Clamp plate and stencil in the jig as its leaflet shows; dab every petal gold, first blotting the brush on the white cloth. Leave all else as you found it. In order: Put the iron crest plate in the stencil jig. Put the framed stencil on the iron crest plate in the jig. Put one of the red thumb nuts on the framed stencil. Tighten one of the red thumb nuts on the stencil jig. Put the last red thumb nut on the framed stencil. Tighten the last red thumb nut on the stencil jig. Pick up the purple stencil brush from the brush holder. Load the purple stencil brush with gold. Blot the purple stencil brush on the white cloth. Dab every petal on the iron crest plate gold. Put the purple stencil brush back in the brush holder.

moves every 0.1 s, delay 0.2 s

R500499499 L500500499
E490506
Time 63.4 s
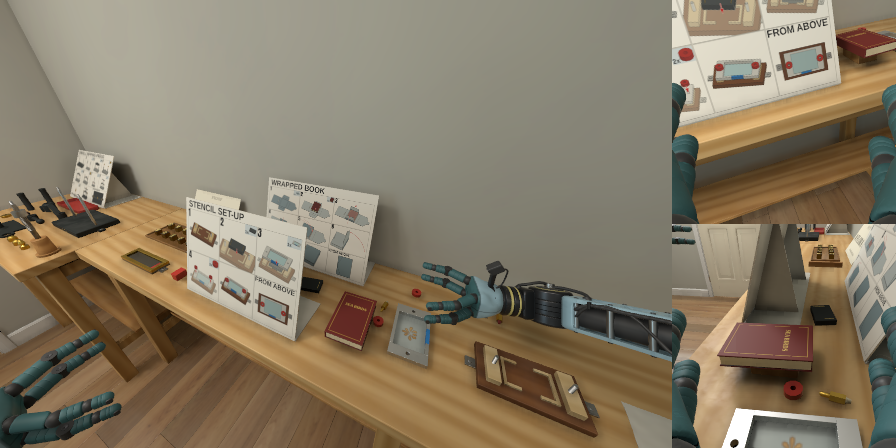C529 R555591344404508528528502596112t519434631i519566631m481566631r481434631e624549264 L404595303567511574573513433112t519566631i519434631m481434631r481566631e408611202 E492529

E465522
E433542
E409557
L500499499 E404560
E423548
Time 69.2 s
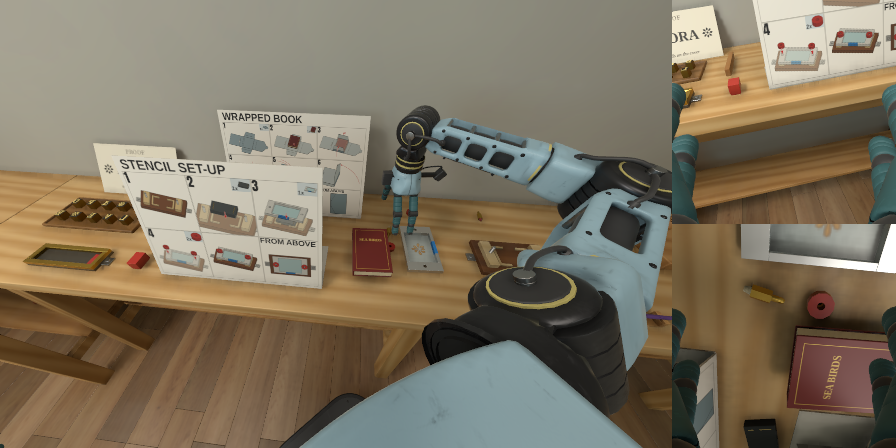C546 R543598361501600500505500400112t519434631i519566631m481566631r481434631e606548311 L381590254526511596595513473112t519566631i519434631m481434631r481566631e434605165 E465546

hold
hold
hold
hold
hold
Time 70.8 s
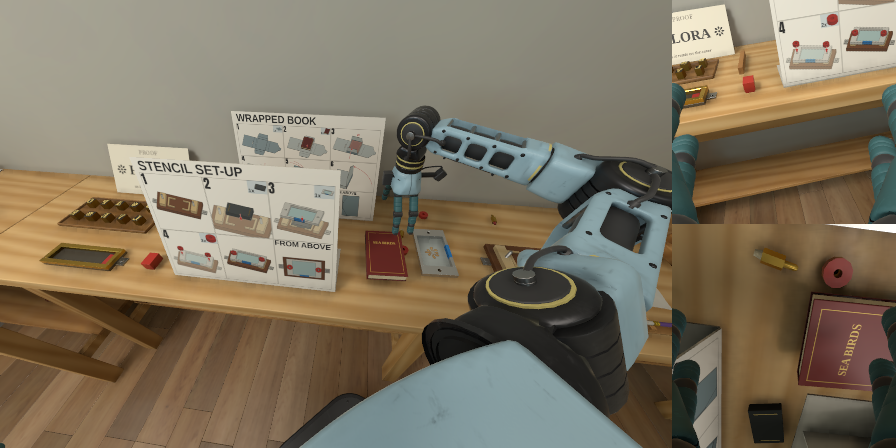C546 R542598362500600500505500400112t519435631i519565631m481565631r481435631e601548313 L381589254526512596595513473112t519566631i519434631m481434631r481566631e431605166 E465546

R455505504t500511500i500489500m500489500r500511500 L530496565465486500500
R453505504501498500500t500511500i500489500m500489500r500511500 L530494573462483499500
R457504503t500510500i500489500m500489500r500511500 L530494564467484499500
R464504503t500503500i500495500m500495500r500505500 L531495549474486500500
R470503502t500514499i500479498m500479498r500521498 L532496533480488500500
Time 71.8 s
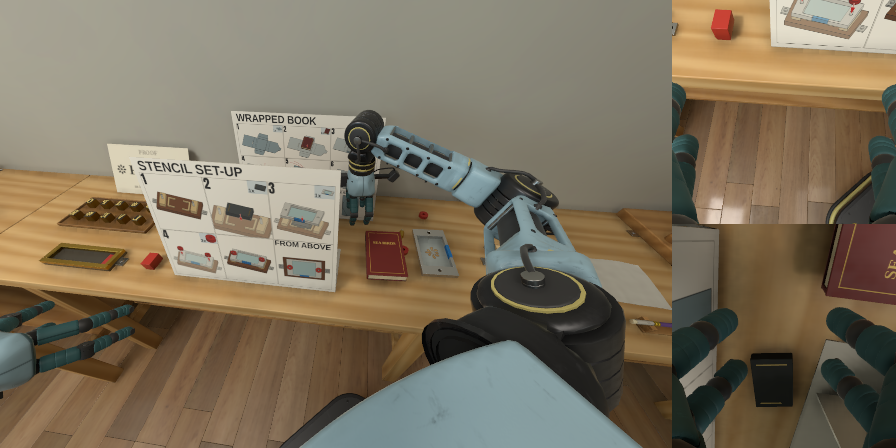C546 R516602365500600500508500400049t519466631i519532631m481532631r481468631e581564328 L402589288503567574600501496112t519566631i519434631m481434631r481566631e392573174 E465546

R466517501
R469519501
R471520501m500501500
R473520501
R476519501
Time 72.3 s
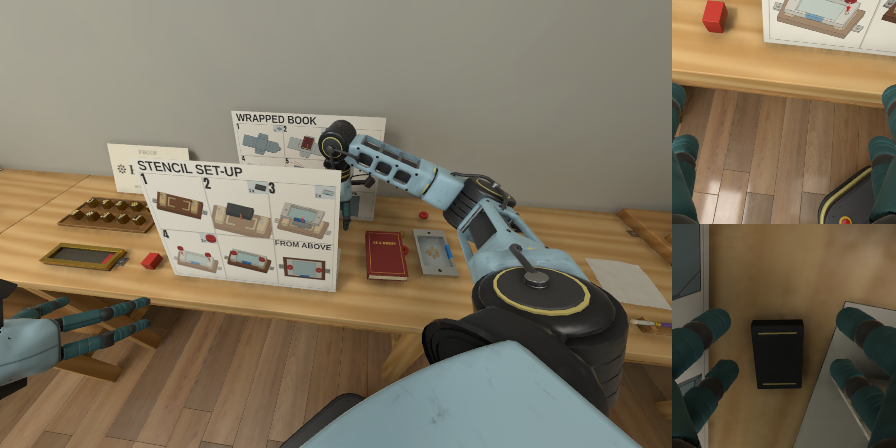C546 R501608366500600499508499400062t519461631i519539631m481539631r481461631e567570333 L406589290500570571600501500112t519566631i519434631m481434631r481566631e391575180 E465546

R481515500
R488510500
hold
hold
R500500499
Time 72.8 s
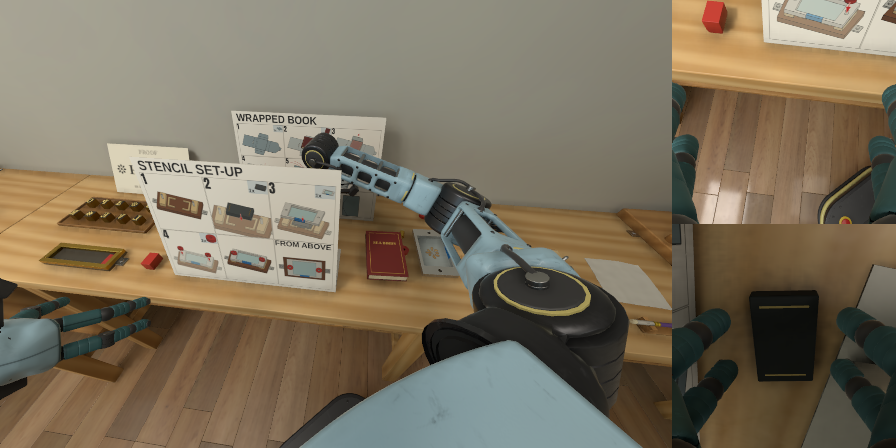C546 R494615366500600500508500400062t519461631i519539631m481539631r481461631e562572333 L406589290500570571600500500112t519566631i519434631m481434631r481566631e391575180 E465546

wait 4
R501499499 L501499498
hold
hold
R501499499
R501499499
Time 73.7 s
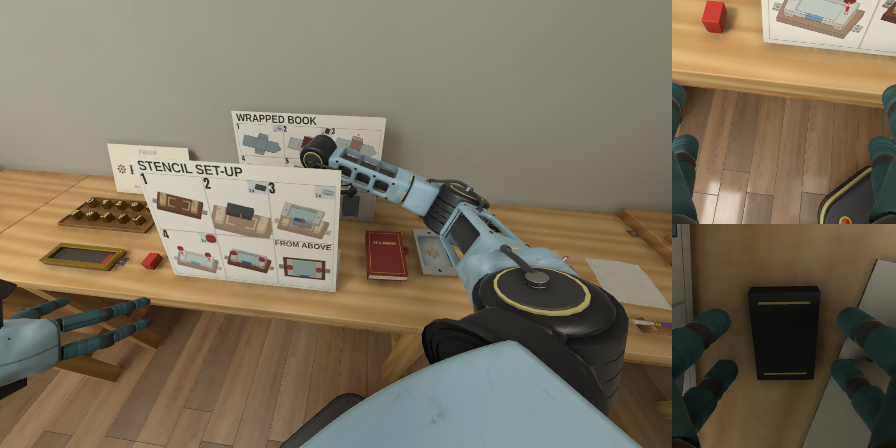C546 R493615366500600500508500400062t519461631i519539631m481539631r481461631e561573333 L406589290500570571600500500112t519566631i519434631m481434631r481566631e391575180 E465546

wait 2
R501506499500499500500
R502514499
R502520499
R501521499501499500500
R501515499
hold
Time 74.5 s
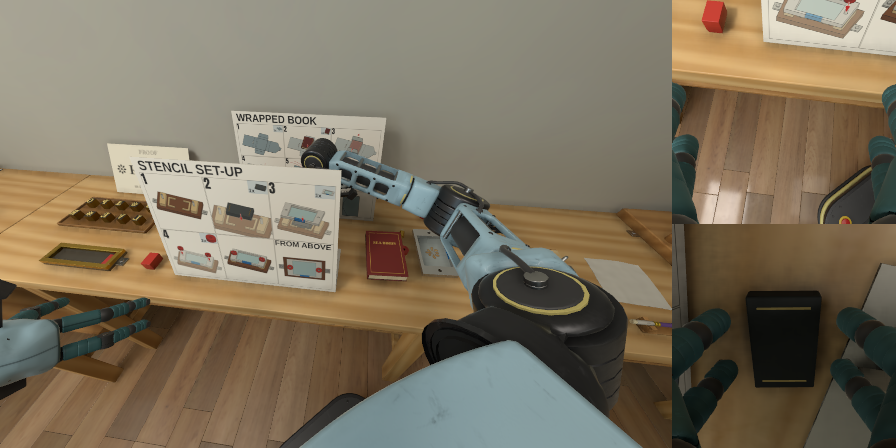C546 R494618366500600500509500400062t519461631i519539631m481539631r481461631e562574333 L406589290500570571600500500112t519566631i519434631m481434631r481566631e391574180 E465546

R501503499
hold
hold
hold
Rt500505500i500495500m500495500r500505500
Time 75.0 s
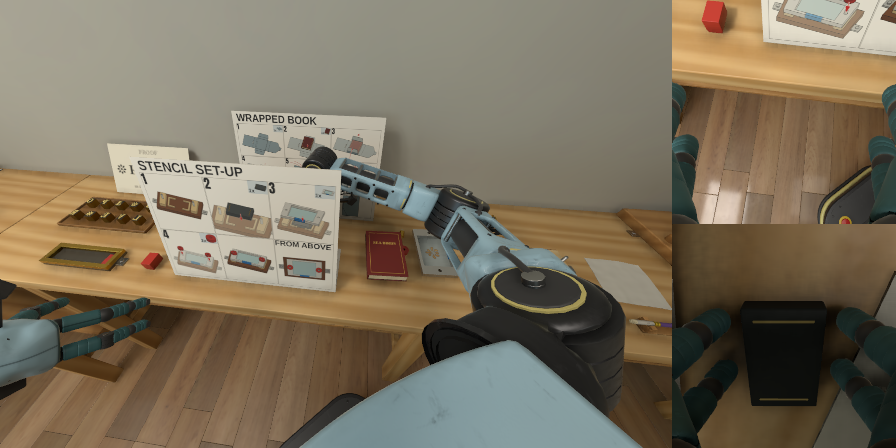C546 R494622366500600501509501400062t519461631i519539631m481539631r481461631e562575332 L406589290500570571600500500112t519566631i519434631m481434631r481566631e391574180 E465546

hold
Rt500505500i500495500m500495500r500505500
Rt500505500i500495500m500495500r500505500
Rt500505500i500495500m500495500r500505500
Rt500505500i500495500m500495500r500505500
Rt500500499i500495500m500495500r500505500
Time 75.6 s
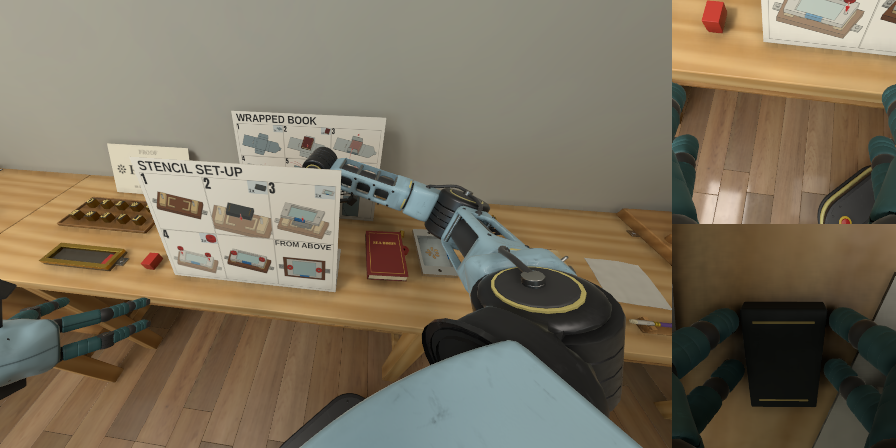C546 R494622366500600501509501400051t519466631i519534631m481534631r481466631e562575332 L406589290500570571600500500112t519566631i519434631m481434631r481566631e391574180 E465546

Rt500505499i500492499m500492499r500508499
Rt500518495i500474492m500474492r500526492
Rt500529490i500459482m500459482r500541482
R500498499t500532488i500455478m500455478r500545478
R500490499t500530488m500456478
R501481499t500530489
R504468500i500455478
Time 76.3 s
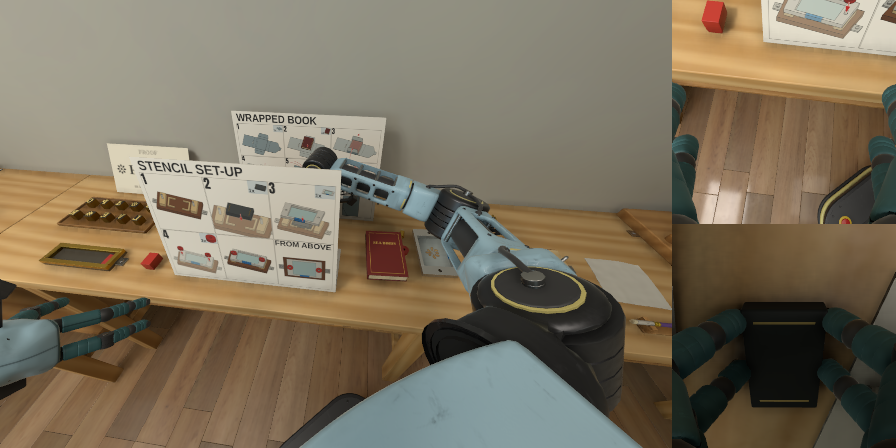C546 R494622366500600500509500400043t519471630i519530631m481530631r481470631e562575332 L406589290500570571600500500112t519566631i519434631m481434631r481566631e391574180 E465546

R508458500
R518454499
R529456498
R541462497
R548469496
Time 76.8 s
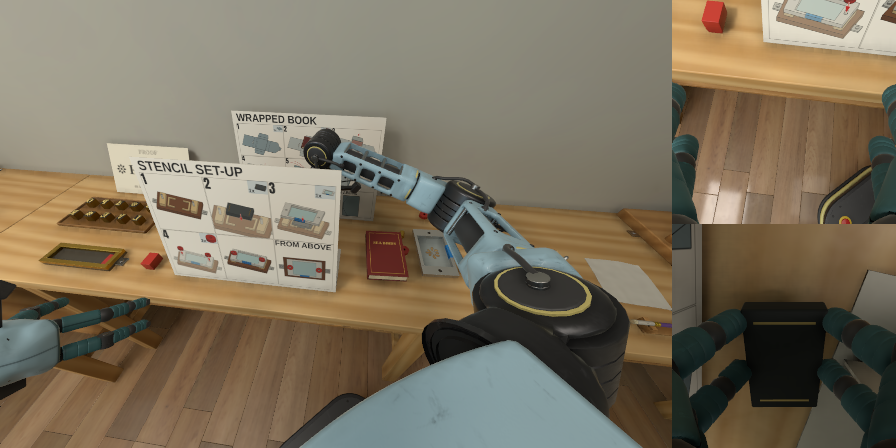C546 R497610366500600501509501400043t519471630i519530631m481530631r481470631e563571333 L406589290500570571600500500112t519566631i519434631m481434631r481566631e391574180 E465546

R545477496
R537483496
R524489497
hold
hold
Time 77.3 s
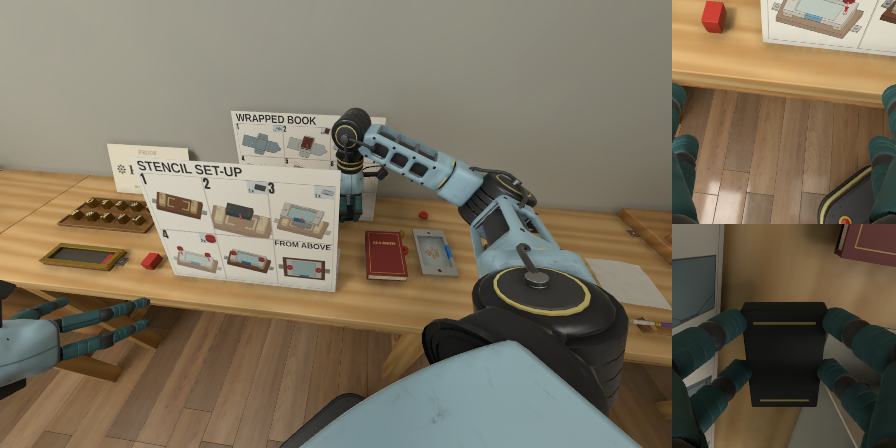C546 R511600365500600501509501400043t519471630i519530631m481530631r481471631e576566330 L406589290500570571600501500112t519566631i519434631m481434631r481566631e390574180 E465546

hold
hold
hold
B496495494
B489487484
L503499499500500500500 B479478471
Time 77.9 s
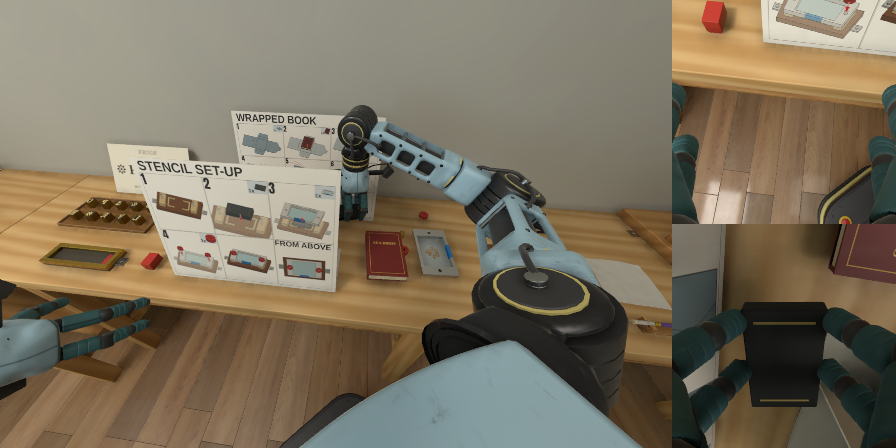C546 R514599365500600501509501400043t519471630i519530631m481530631r481470631e578564329 L406589290500570571600501500112t519566631i519434631m481434631r481566631e390574180 E465546

L506497499 B471470460
B464463450
B459457443
R501499499 B454453438
B452451434
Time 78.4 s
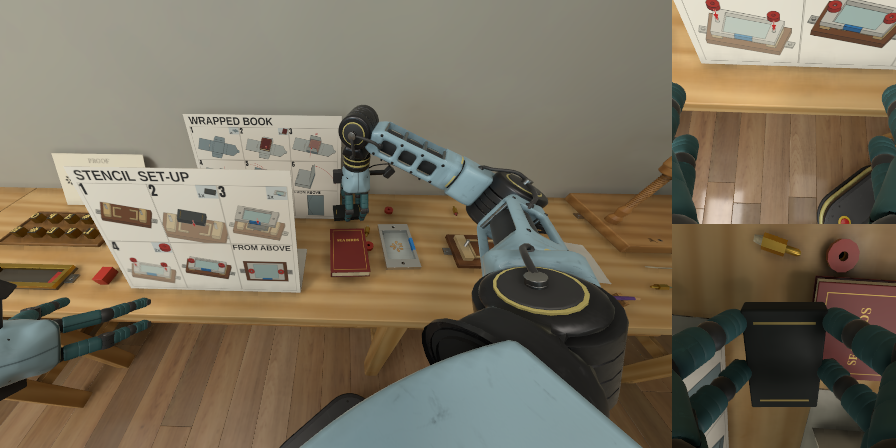C546 R514599365500600501509501400043t519471630i519530631m481530631r481470631e585564327 L406589289500570571600500499112t519566631i519434631m481434631r481566631e393574182 E465546

R501498498500500501500 B451451433
R501498498 B452452435
B455455440
B461460446
B467466454
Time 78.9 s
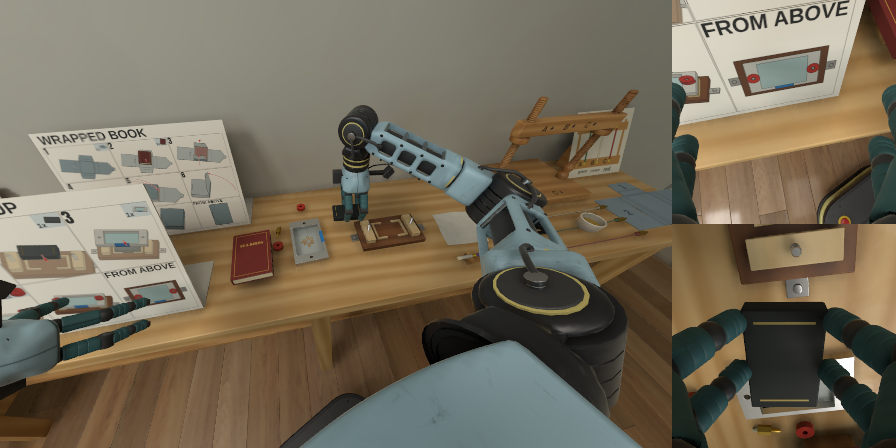C546 R514600365500600500509501400043t519471630i519530631m481530631r481470631e578564329 L406588290500571571600500500112t519566631i519434631m481434631r481566631e390574179 E465546

B475473464
B483481476
B492491488
B501492492
B510484485
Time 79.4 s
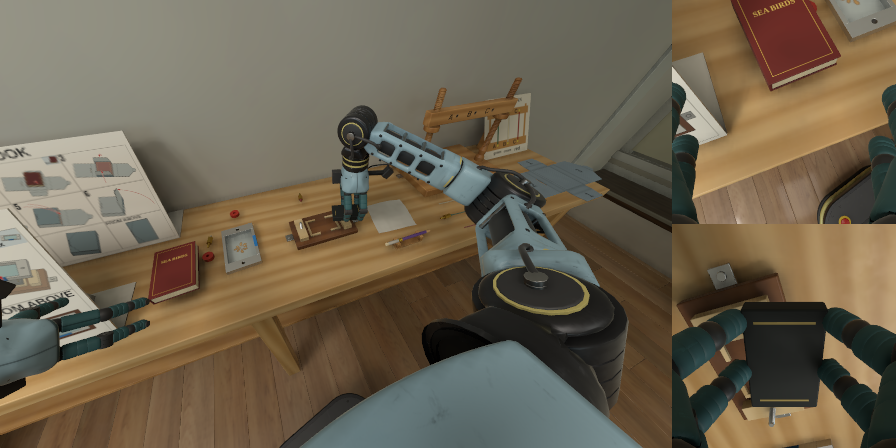C546 R513600365499600500509501400043t519471630i519530631m481530631r481471631e577565329 L405588290500571571600501500112t519566631i519434631m481434631r481566631e389575180 E465546

B518470473
B524458462
B528450454
B529447452
B528449454
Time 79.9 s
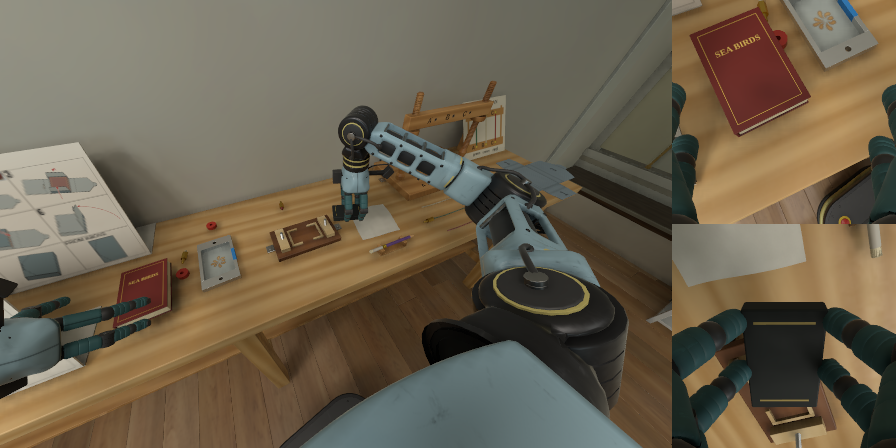C546 R514599366500600501509501400043t519471630i519530631m481530631r481471631e580565331 L406589291500570571600500499112t519566631i519434631m481434631r481566631e392575182 E465546

B524456461
B518468470
B511482483
hold
L497500494
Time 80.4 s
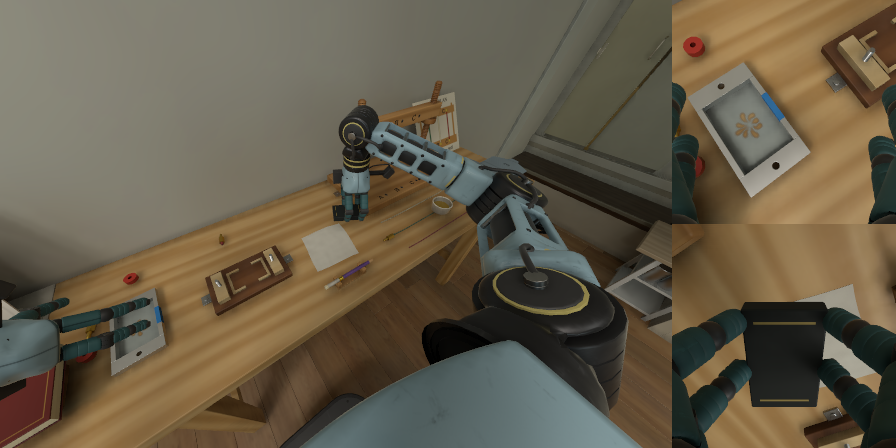C546 R514600364499600500509500400043t519471630i519530631m481530631r481470631e578564327 L406589289500571571600501500112t519566631i519434631m481434631r481566631e390574178 E465546

hold
hold
hold
Rt500529490i500455477m500456477
hold
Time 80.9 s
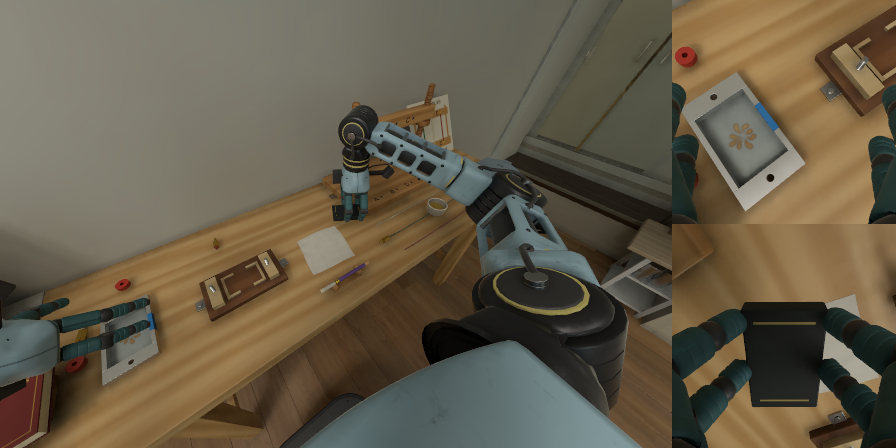C546 R514599365500600501509501400043t519471630i519530631m481530631r481471631e579564330 L406589290500570571600500500112t519566631i519434631m481434631r481566631e391574180 E465546

hold
R492498493500499500500 Lt500498500i500502500m500502500r500498500
R483498489500498500500 Lt500492503i500512504m500512504r500488504
R466498480500495500500e477502510 Lt500497500i500503500m500503500r500497500
R451498471500492500500e469499513 Lt500491503i500515504m500515504r500485504
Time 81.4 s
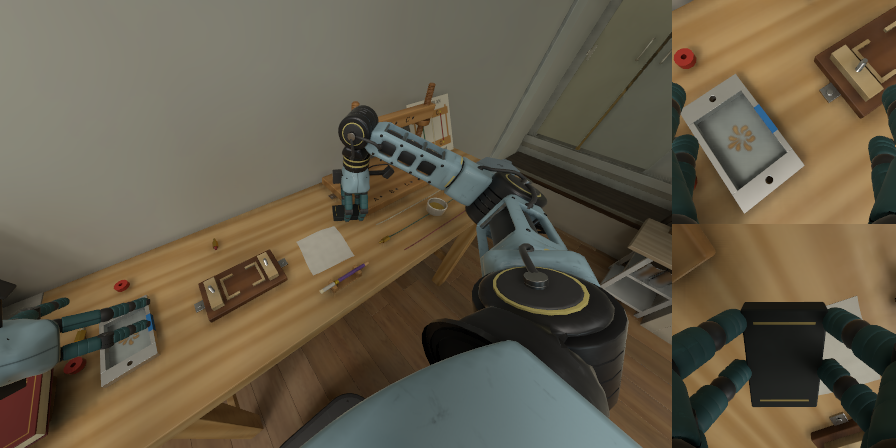C546 R513600365500600501509501400043t519471630i519530631m481530631r481470631e579565329 L406589290500570571600500500112t519566631i519434631m481434631r481566631e391574180 E465546

R438497463500488501500e459494516 Lt500502499i500496499m500496499r500504499
R430497458500485501500e450490517 Lt500494501i500511502m500511502r500489502
R426497455500483501500e442486516 Lt500505498i500493497m500493497r500507497
R425497454500481500500e438489512
R424497453500480501500e432488508
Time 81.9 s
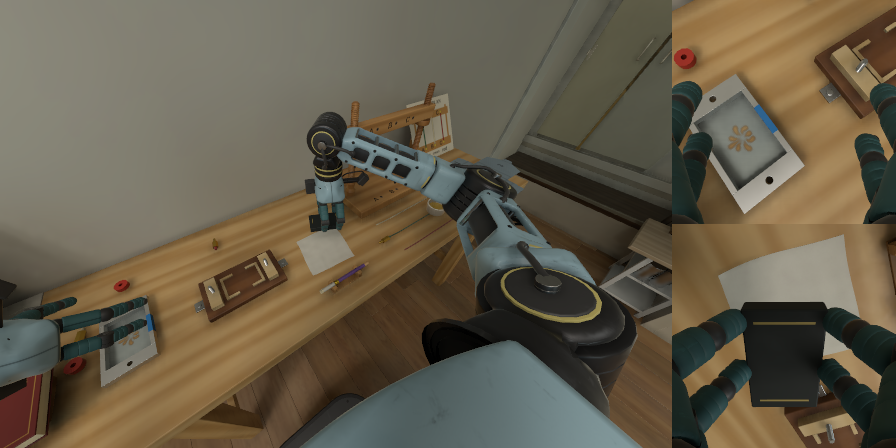C546 R496600355500600500520500402043t519471630i519530631m481530631r481470631e567564334 L406589290500571571600500500101t519559633i519443634m481443634r481557634e391574180 E465546

R424498453500480501500e430486503
R424501454500481501500e428488497
R426506455500483501500
R435518460500485501500
R447530467500488501500
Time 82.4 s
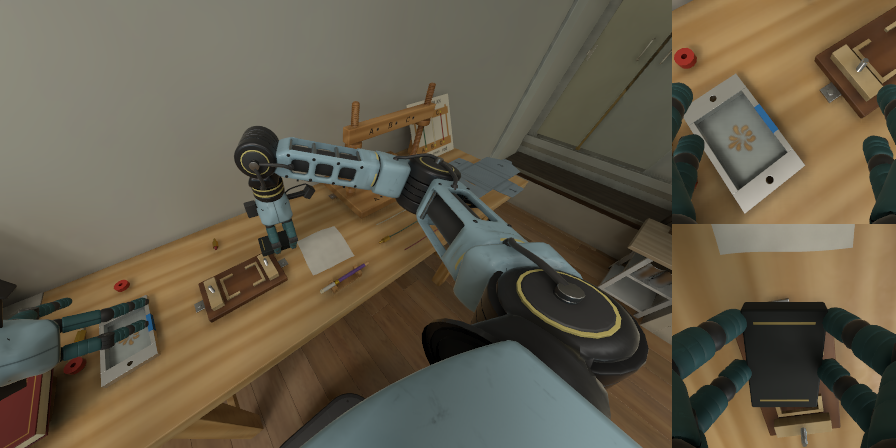C546 R464600337500600500546500411043t519471630i519530631m481530631r481470631e537559337 L406589290500571571600500500109t519563631i519438631m481438631r481562631e391574180 E465546

R465534478500492501500
R482532488
R493522495500498502500
R499512498
hold
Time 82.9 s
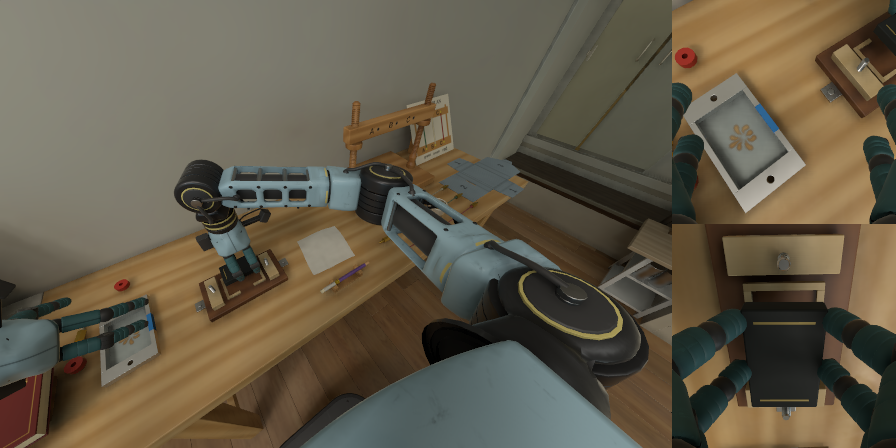C546 R448609327501600500557499418043t519471630i519530631m481530631r481470631e524561333 L406589290500571571600500500109t519563631i519438631m481438631r481562631e391574180 E465546

hold
hold
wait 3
R502498500
L502499500
hold
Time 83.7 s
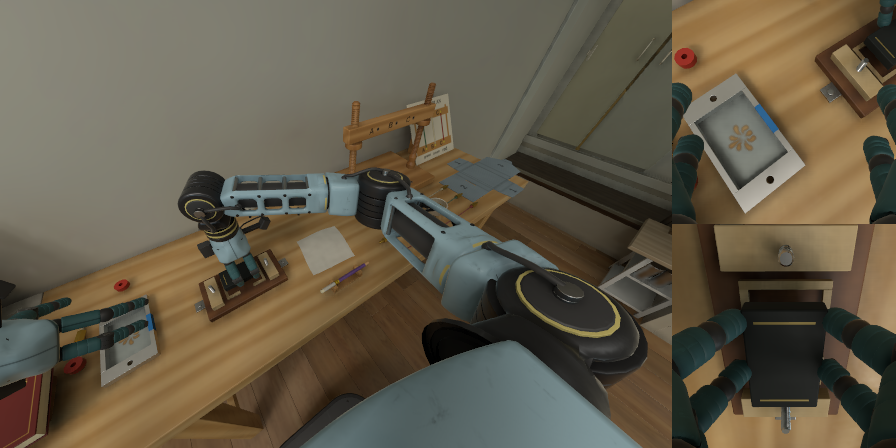C546 R447613327500600500557500418043t519471630i519530631m481530631r481470631e524563332 L406589290500570571600500500109t519563631i519438631m481438631r481562631e391574180 E465546

R502498500
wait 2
R502501499
R502504499
R502507499
R502509499
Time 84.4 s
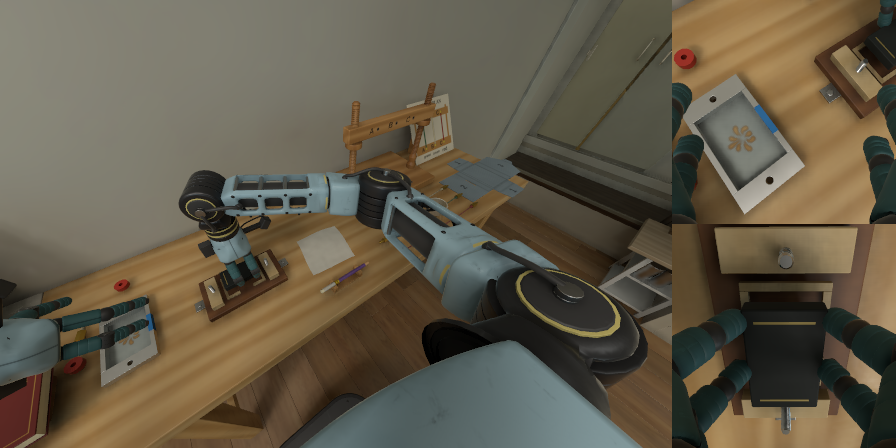C546 R447613327499600500557500418043t519471630i519530631m481530631r481470631e524563333 L406589290500570571600500500109t519563631i519438631m481438631r481562631e391575180 E465546

R502511499
R502511499
R502508500
R501504500
hold
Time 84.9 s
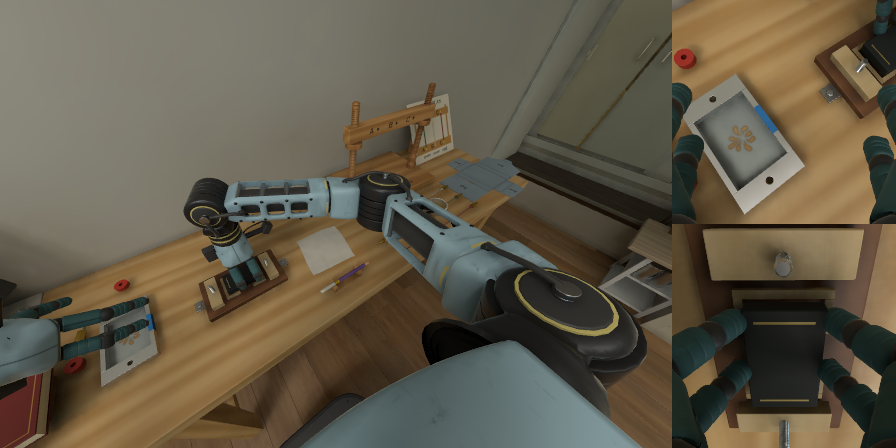C546 R448617327500600500557500418043t519471630i519530631m481530631r481470631e524565332 L406589290500570571600500500109t519563631i519438631m481438631r481562631e391575180 E465546

hold
Rt500528491i500455476
hold
R501501500t500522494i500464485m500464485r500535486
Rt500508499i500487497m500487497r500513497
Rt500499500i500501500m500501500r500499500
Rt500497500i500503500m500503500r500497500
Rt500495500i500504500m500504500r500495500
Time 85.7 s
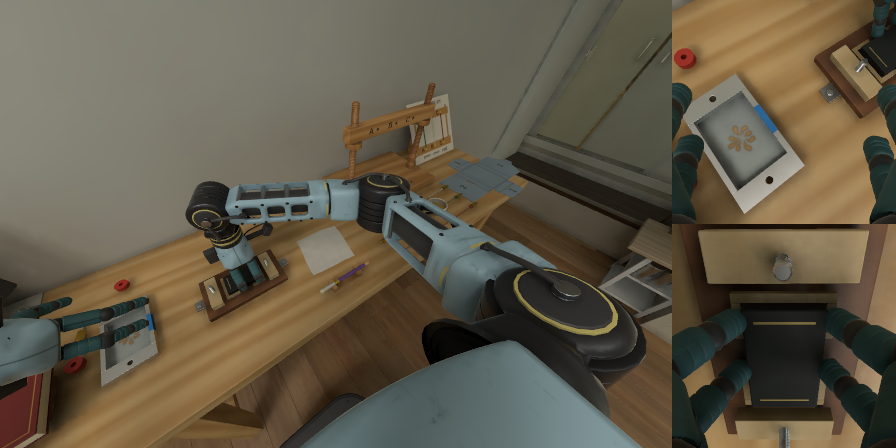C546 R448618327499600500557500418043t519471630i519530631m481530631r481470631e524566332 L406589290500570571600500500109t519563631i519438631m481438631r481562631e391575180 E465546

Rt500489500i500511500m500511500r500489500
Rt500490501i500512500
Rt500494501i500512500m500507500r500493500
Ri500504500m500502500
Ri500499500
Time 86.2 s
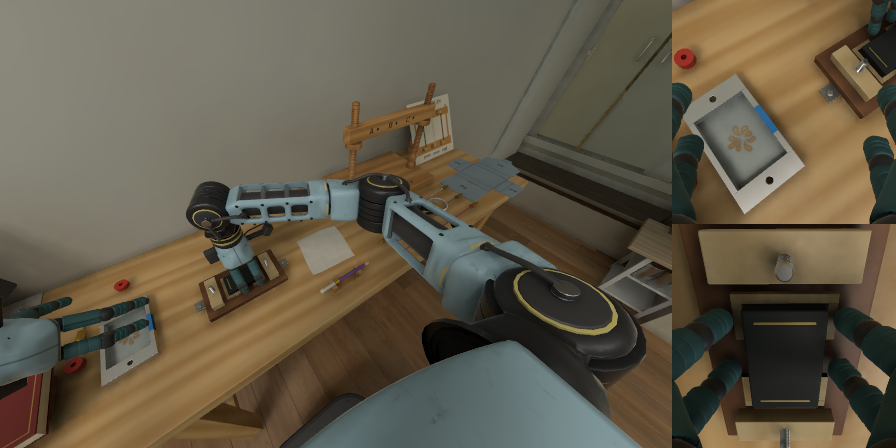C546 R448618327500600500557500418063t519460630i519540631m481540631r481461631e524566332 L406589290500570571600500500109t519563631i519438631m481438631r481562631e391575180 E465546

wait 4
R502497499
R502490499
R501480499
R501466500
R501456500
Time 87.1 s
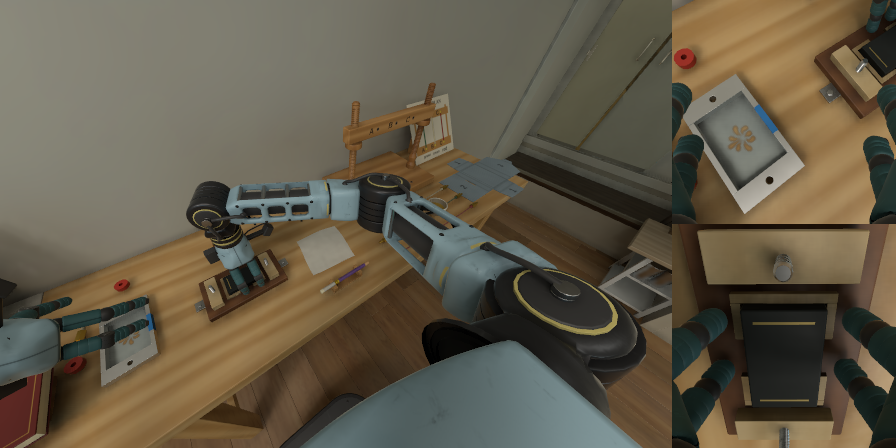C546 R448618327499600500557500418067t519459631i519542631m481542631r481459631e525565332 L406589290500570571600500500109t519563631i519438631m481438631r481562631e391575180 E465546

R501456499
R501463499
R501476499
hold
hold
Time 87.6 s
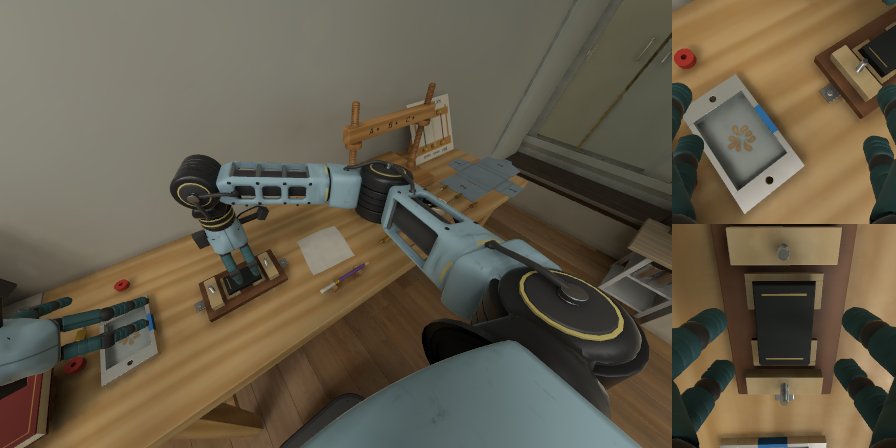C546 R448604327499600500557500418067t519459631i519542631m481542631r481458631e524560333 L406589290500570571600500500109t519563631i519438631m481438631r481562631e391575180 E465546

hold
hold
hold
E508500
E532500
E565500
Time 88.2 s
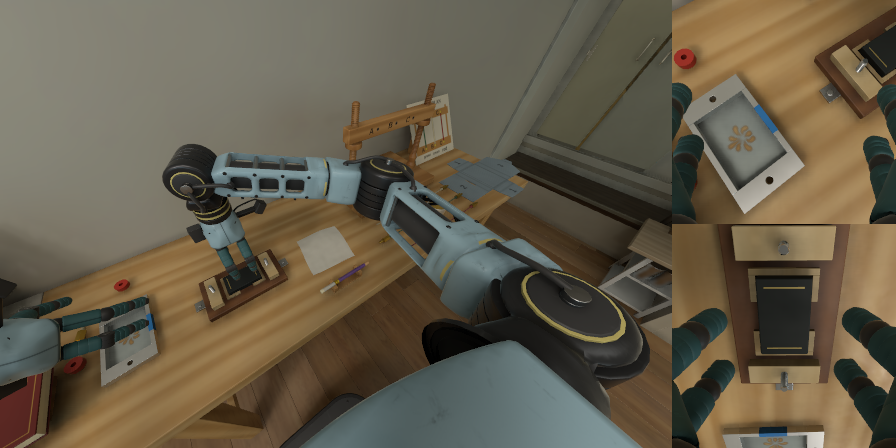C546 R448601327499600500557500418067t519459631i519542631m481542631r481458631e523558333 L406589290500570571600500500109t519563631i519438631m481438631r481562631e391575180 E465546

E595500
E611500
E607500
E583500
hold
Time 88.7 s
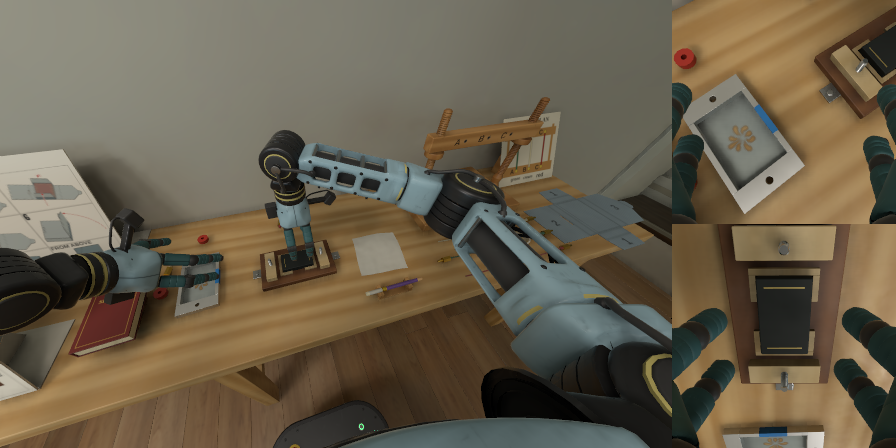C546 R487601340499600500523500403067t519459631i519542631m481542631r481458631e559558318 L434589321527570566593500462109t519563631i519438631m481438631r481562631e379575225 E487546

hold
hold
hold
hold
hold
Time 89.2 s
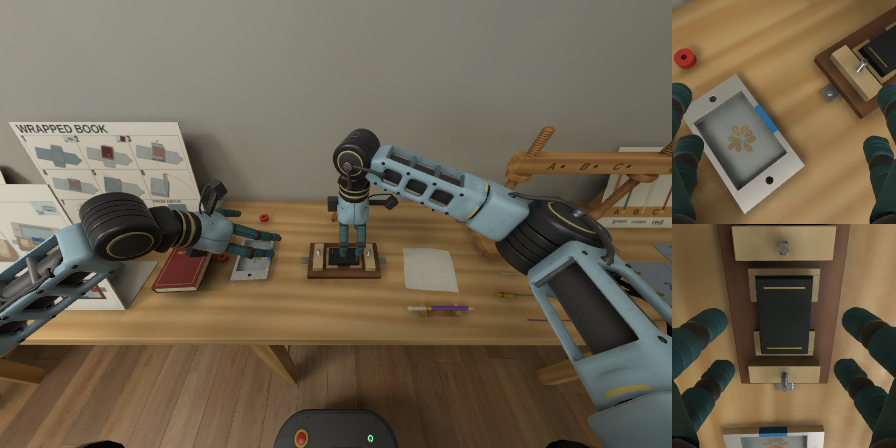C546 R511601341499600500500500400067t519459631i519542631m481542631r481458631e577558303 L456589334541570558582500442109t519563631i519438631m481438631r481562631e381575253 E500546

R501499499
R505498498500498499500t500511500i500489500m500489500r500511500 L499501500499499501500t500496500i500504500m500504500r500496500
R512496497500493498500t500512500i500488500m500488500r500512500 L495504504497497502500
R522494495500486495500t500512500i500488500m500488500r500512500 L491509509493493505500t500498500i500501500m500501500r500499500
R532492493501477492500t500512500i500488500m500488500r500512500e519486496 L489516513486487508500t500493501i500512502m500512502r500488502
R541490491502468488500t500508500i500488500m500488500r500512500e524481494 L488522516479480511500t500499500i500501500m500501500r500499500
R548488490505458484500i500495500m500495500r500505500 L488527518471474513500t500494501i500511502m500511502r500489502
R553487488508450482500t500504500i500495500m500495500r500505500 L488530518465469514500t500502499i500496499m500496499r500504499
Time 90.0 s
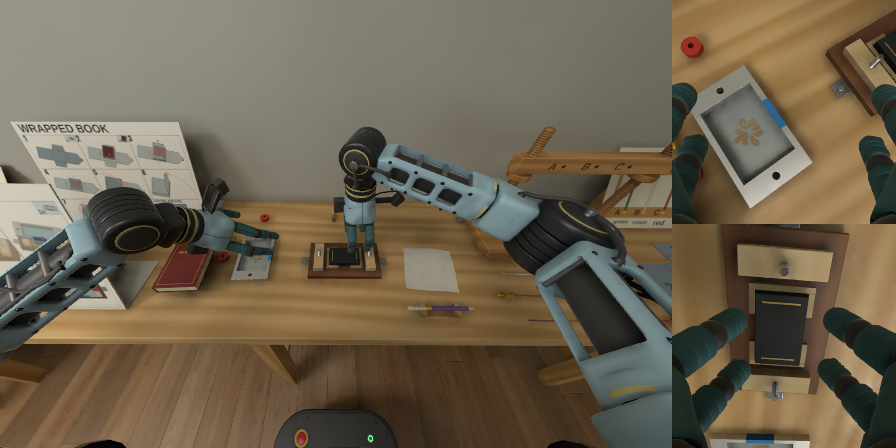C546 R516600340503600501511500401041t519473631i519530631m481529631r481471631e580557302 L454591337535575556585500447101t519559632i519442632m481442632r481558632e383576257 E500546

R555487487511444481500t500504499i500496499m500495499r500504499e545471479 L489533517461466513500t500502499e544501563
R555488487514441481500t500510497i500486496m500485496r500514496 L490534515461467510500e537489555
R555488487516440483500t500501500i500498500m500499500r500501500 L491535512464470507500e528481544
R553488492519440486500t500498501 L492534509472476505500e520484530
R553488504520440489500r500495502 L494531505482484503500e513492517
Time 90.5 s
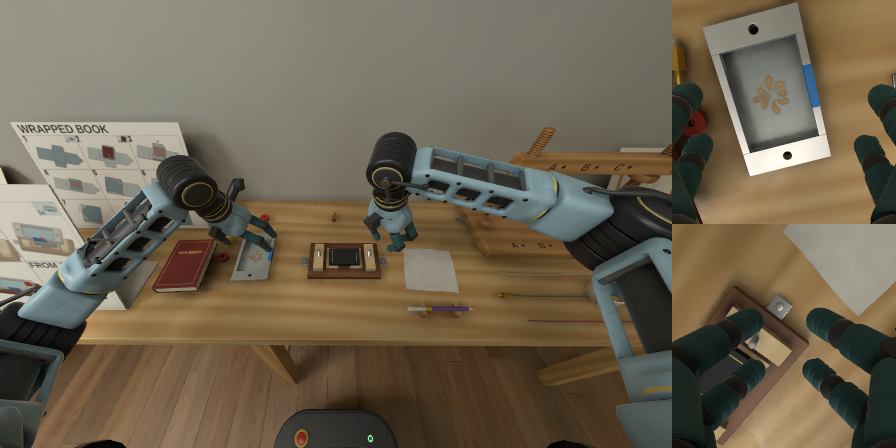C546 R535595337519596520568502426021t519482630i519519630m481518630r481481630e595548296 L448604343507597525598497482099t519558631i519443632m481443632r481557632e397580278 E500546

R555488512522440493500 L497525502e507499507
R562488511522441496500
R565487499521444499500
R563487483519451502500
R553487472517461503500
